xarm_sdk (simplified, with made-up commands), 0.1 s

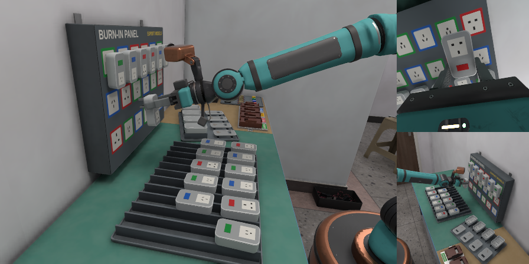R 874 -278 231, 90 -33 -29, 36 93 5, 53. Camera 927 427 437, -24 -89 -39, -97 25 4
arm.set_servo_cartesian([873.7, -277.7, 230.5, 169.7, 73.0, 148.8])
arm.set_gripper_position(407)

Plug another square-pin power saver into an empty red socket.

arm.set_servo_cartesian([888.8, -308.0, 238.6, 179.8, 79.1, 155.6])
arm.set_gripper_position(361)
